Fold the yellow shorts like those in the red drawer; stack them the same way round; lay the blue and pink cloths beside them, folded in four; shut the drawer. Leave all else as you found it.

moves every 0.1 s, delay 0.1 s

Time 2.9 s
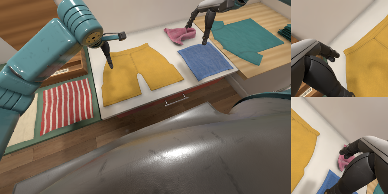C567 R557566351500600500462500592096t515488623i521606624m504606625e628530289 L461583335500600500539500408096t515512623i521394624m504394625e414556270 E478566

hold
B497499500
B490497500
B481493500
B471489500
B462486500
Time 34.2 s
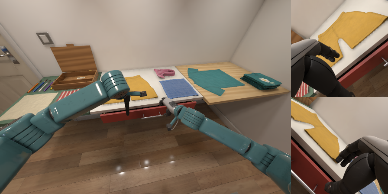C543 R533612345487591538465460585049t515515624i521579626m504579626e611590272 L479592335500600500522500402096t515512623i521394624m504394625e422565280 E488542

R543476503486491494500
R547479505486491494500
R551481507487491494500
R551485508488491494500
R547489508489493495500
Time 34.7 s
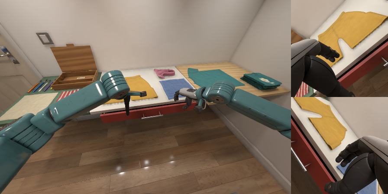C543 R556600346494599515448484584050t515515624i521579626m504579626e627564273 L479592335500600500522500402096t515512623i521394624m504394625e422565279 E488542

R539493507491494497500
R529496506494495498500
R519498504496497498500
hold
R502500500
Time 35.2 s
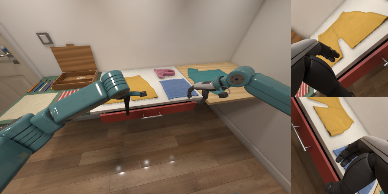C543 R575596350499600501439499579050t515515624i521579626m504579626e630557271 L479592335500600500522500402096t515512623i521394624m504394625e421565279 E488542

hold
hold
B501499502
B506494507
B514488515
B522482523
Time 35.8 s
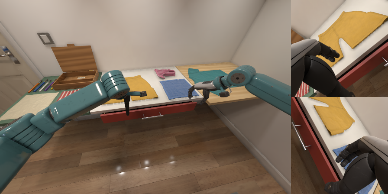C543 R575596350500600500439500579050t515515624i521579626m504579626e630557272 L479592335500600500522500402096t515512623i521394624m504394625e422565280 E488542

B529477531
B536472538
B542468543
B546465548
B549463552
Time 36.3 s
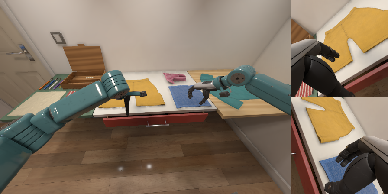C543 R575596350500600500439500579050t515515624i521579626m504579626e630557272 L479592335500600500522500402096t515512623i521394624m504394625e421565280 E488542

B552461555
B554459556
B555459557
B554460556
B551461554
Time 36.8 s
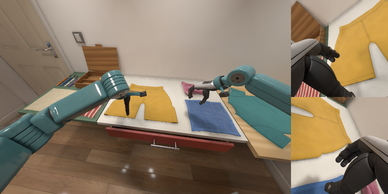C543 R575596349500600500439500579050t515515624i521579626m504579626e629557272 L479592335500600500522500402096t515512623i521394624m504394625e421565279 E488542

B548463551
B545466547
B540470542
B534474536
B527479529
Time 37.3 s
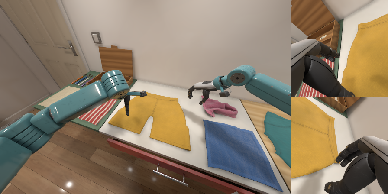C543 R575596349500600500439500579050t515515624i521579626m504579626e630557271 L479592335500600500522500402096t515512623i521394624m504394625e421565279 E488542

B520484522
B512490514
B505496506
hold
hold
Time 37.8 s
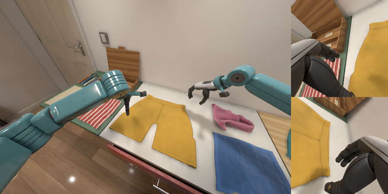C543 R575596349500600500439500579050t515515624i521579626m504579626e630557271 L479592335500600500522500402096t515512623i521394624m504394625e421565279 E488542

hold
hold
hold
hold
E496507
E485525
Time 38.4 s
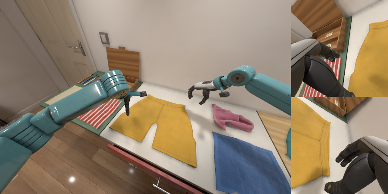C543 R575596350500600500439500579050t515515624i521579626m504579626e630557272 L479592335500600500522500402096t515512623i521394624m504394625e421565279 E488542

E472545
E467553
E475541
hold
hold
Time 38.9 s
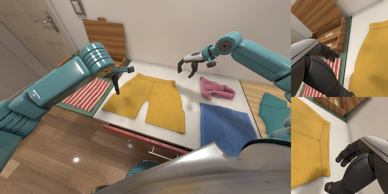C555 R559591360500600500430500571050t515515624i521579626m504579626e623552289 L466587334500600500534500406096t515512623i521394624m504394625e415560271 E481554

hold
hold
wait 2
R500502501 L506500498500504500500e498495501
R499504501i500499500 L513500496500508500500t500494502i500504501m500502500e498490502
R498507502 L521500493500513500500t500498501i500502501e500492503
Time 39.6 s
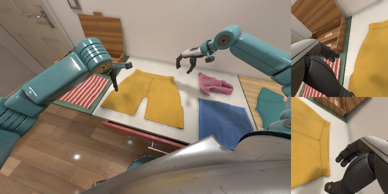C556 R558591361500600500429500570050t515515624i521579626m504579626e623552291 L465587333500600500533500406096t515512623i521394624m504394625e415559271 E480555

R498509503m500499500 L527501490500516500500t500495501i500503501m500503500e504498503
R498511503 L531502489500518500500t500482504i500511503m500508501e506501503
R498510503500499500500t500501500 L531502488500518500500t500495500i500506500m500505500
R498510503 L530502488500518499500i500502499m500504500
R498510504i500499500m500499500 L530502488500518499500i500498498m500504499
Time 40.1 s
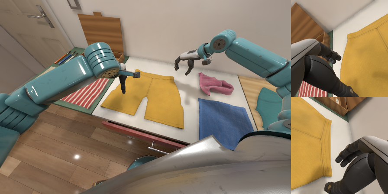C556 R557596362500600500429500570049t515515624i521579626m504579626e621555292 L479588329499600500506500400080t515498627i521405627m504401626e417557272 E480555

R498510504 L530503488500518500500t500500499i500502499m500504500
R498510504i500498500 L530503487500519500500t500495500i500505500m500505500
R498510503i500499500 L531504487500519500500t500494500i500505500m500505500
R498510503500499500500t500501500m500499500 L530504487499518500500t500492501i500505501m500503500
R498510504 L530505487499518500500t501479500i500514501m500507500
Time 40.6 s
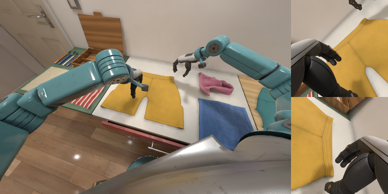C556 R556601364500600500428500570047t515516624i521577626m504578626e619558293 L495589322500600500473500404076t515499624i521408625m504407625e421559274 E480555

R498510504i500499500 L530506487500518499500t500497500i500504500m500504500
R498509503t500501500 L530506486500518499500t500500499i500501499m500505500
R498509503 L530506486500518500500t499499499i500500499
R498510504t500501500 L530506486500518500500t500483498i500510499m500506499
R498510504 L530507486500518500500t500497500i500504500m500504500e514498504
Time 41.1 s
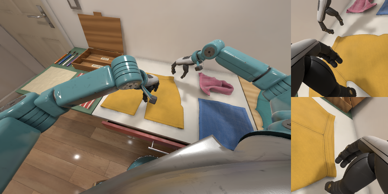C556 R555606366500600500428500569045t515517624i521576626m504577625e617561294 L511592315500600500443500418060t515490624i521415625m504414625e428561276 E480555

R498510503500499500500t500501500m500499500 L530508486500518500500t500501500i500503500m500505500e513489506
R498510503i500499500 L530508486500518499500t500502501i500503501m500504501e513482508
R498510503t500501500 L530509485500518499500i500504500m500505500e514479509
R498510504 L530510485500518500500t500497500i500504500m500505500e517485507
R498510503t500501500m500499500 L530512485500516500500t500496499i500503499m500502499e522497504
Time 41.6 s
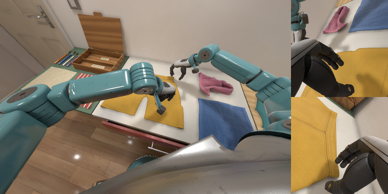C556 R554611368500600500427500569044t515517624i521576626m504576625e615564295 L527596308500600500419500441046t515483625i521423626m504421625e436555279 E480555

R498510503i500499500 L530515485500514499500t501488498i500508499m500503499
R498510503t500501500 L530524484499512499500t500499500i500501500m500501500
R498509504500499500500 L529533484500510500500t500494499i500505500m500504500e526524494
R499509503t500501500 L526535485500508500500t499506501i500497501m500501501e525534489
R498507503 L522533486500507500500e522533487
